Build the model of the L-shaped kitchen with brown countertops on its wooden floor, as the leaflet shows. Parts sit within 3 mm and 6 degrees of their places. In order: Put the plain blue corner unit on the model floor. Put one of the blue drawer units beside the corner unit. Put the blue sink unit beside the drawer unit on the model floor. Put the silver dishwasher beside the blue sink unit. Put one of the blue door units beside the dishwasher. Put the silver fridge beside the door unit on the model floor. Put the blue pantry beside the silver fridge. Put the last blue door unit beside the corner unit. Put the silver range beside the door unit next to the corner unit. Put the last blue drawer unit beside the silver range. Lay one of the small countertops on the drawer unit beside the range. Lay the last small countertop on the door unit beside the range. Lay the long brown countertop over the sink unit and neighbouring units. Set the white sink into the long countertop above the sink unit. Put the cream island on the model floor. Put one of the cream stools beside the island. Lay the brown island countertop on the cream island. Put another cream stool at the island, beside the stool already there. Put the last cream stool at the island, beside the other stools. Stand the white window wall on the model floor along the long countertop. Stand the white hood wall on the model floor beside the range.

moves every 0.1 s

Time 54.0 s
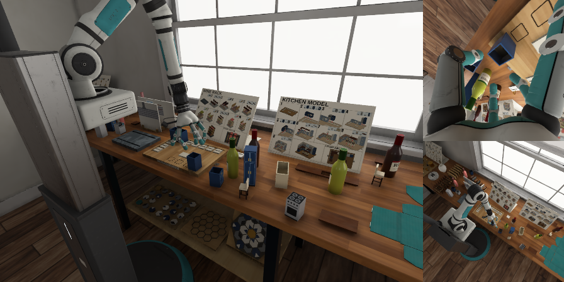C526 R475619479521594472567507574070t500457647i613464629m525535647r474535647l388464629e446460484

R499502500496488501500
hold
hold
hold
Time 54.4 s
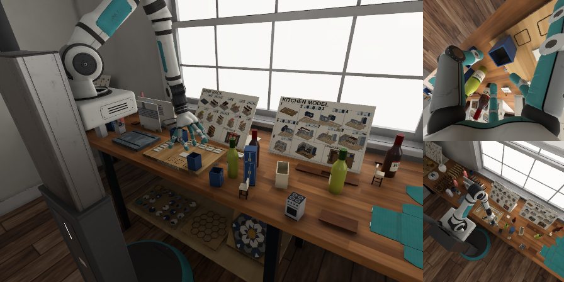C526 R475619479523593471558511581070t500457647i613464629m525535647r474535647l388464629e446461485

R500508499500500500500
R500517499500499500500
R499523499
R499525499500499499500
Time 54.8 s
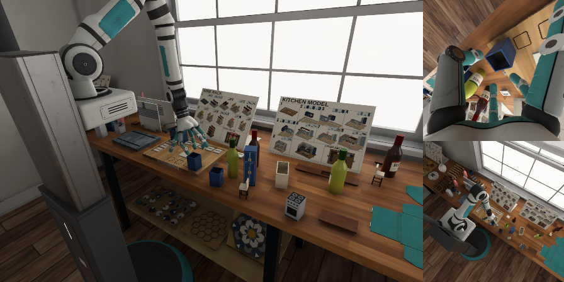C526 R475625479523593471557511581070t500457647i613464629m525535647r474535647l388464629e449467488

R499524499
R500520499t500503500m499498500r502498500
R500515499t500506500m497496500r504495500
R500510499t500509500m495493500r505493500
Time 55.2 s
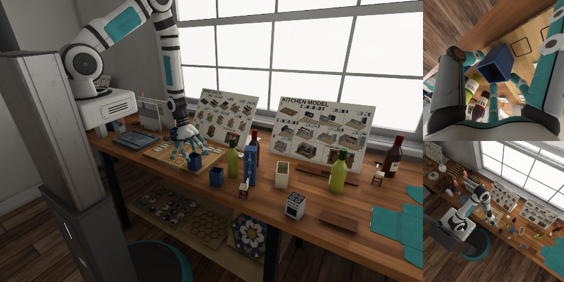C526 R475635479524593471557511581065t500460647i613464629m524533647r476533647l388464629e454475492

R500505499t500510500m494491500r506492500
Rt500506500m494491500r504495500
Rt500501500m500500499r504495500
Rt500505497i499500501m498497498r502497498
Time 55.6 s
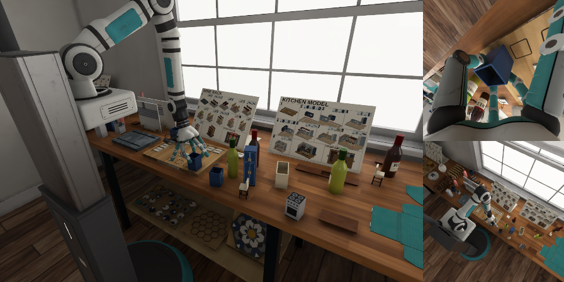C526 R475636479524593471557510581052t500466648i613464629m520528648r481527647l388464629e454476492

Rt500511496i496501504m496493497r503494497l504501504
Rt500516494i494501505m493490496r505491496l506502505
Rt500515494i494502505m494489496r505490496l506502505
Ri494502505l506502505
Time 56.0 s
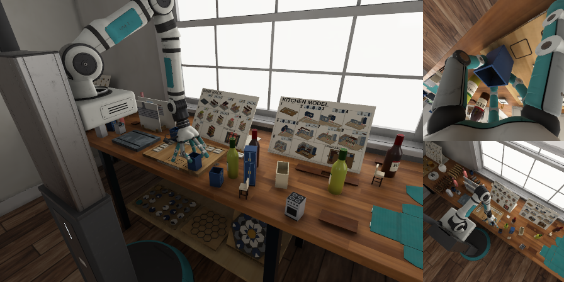C526 R475636479524593471557510581049t500468647i607465634m519528646r482527647l393465634e454477492

R500498500i494502505r505489496l506502505
R499491500i494502505l506502504
R499483500501501500500i494502504m496488496l506502504
R499479503503505500500i497501502l506502504
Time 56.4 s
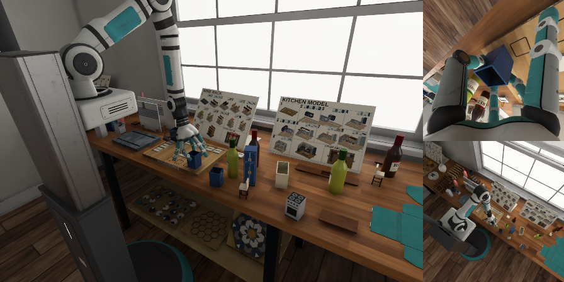C526 R475633479524593471558510581049t500468647i601467640m519528646r482527647l400468639e453473491

R499479507505511499500l507502504
R497481516509522498500i497501502r504489496
R495485524513532497500
R495491529515539497500l504501502
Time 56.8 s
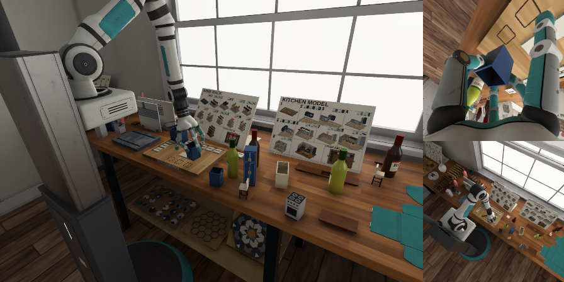C526 R474625486519595477580499561049t500468647i597468641m519527646r482527647l407469643e447465488

R495497529515541499500
R495500527514542500500
R496500525513541501500m497488496r503488496l502501501
R496500523511539502500
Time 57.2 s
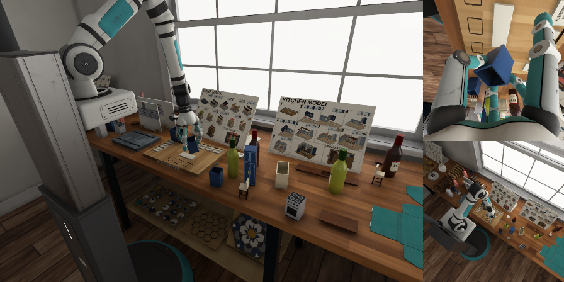C526 R472624499509599488600491502049t500468647i596469642m519527646r482527647l410470645e446464489

R496500521510537503500
R495501519509535504500
R496500519508535504500
R496500520507537505500
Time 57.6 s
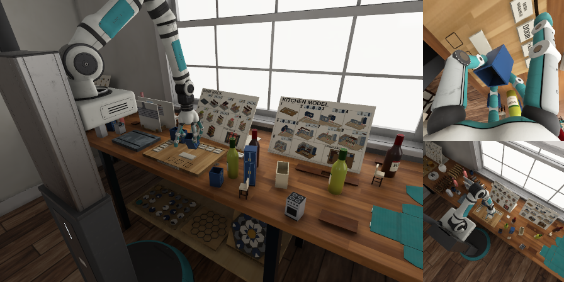C526 R470625509501600498586498449049t500468647i596469642m519527646r482526647l410471645e446465489

R496500521507539507500
R496501523507541509500
R496500525506543510500
R495500526505543511500m497488496r502488496
